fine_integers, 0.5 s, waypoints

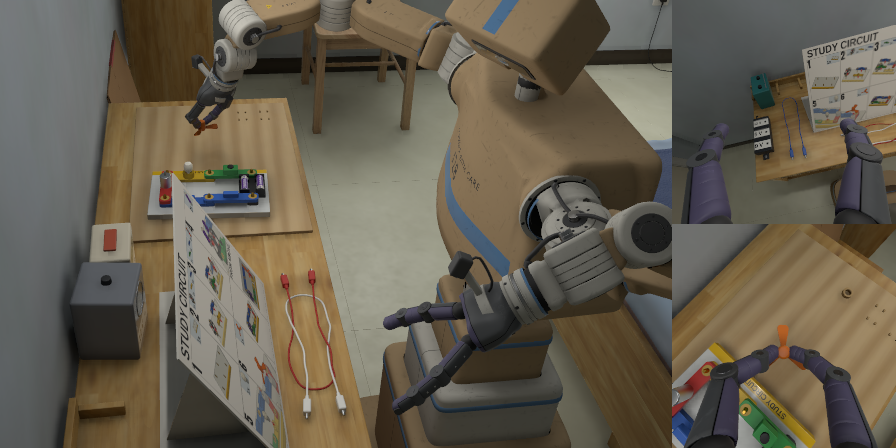R 542 -502 107, 31 -39 -87, -79 -62 0, 8, tips 0 -13 144, 0 12 146. L 324 443 327, 81 -4 -58, -14 -98 -13, 126, tips 0 75 146, 0 -74 147. Base. Camera 532 1069 1016, -15 -78 -60, -99 15 5
54175,-50158,10677,25500,-12448,6799,823,0,-1303,14448,0,1179,14571,32390,44317,32715,-27403,2864,-14095,12610,0,7457,14601,0,-7408,14653,0,0,0

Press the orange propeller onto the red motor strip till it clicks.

60490,-38005,12223,27385,-9250,7305,0,0,1248,12948,0,-2589,12016,32404,44418,32676,-27408,2865,-14103,12610,0,7458,14600,0,-7410,14652,-62,-24,2
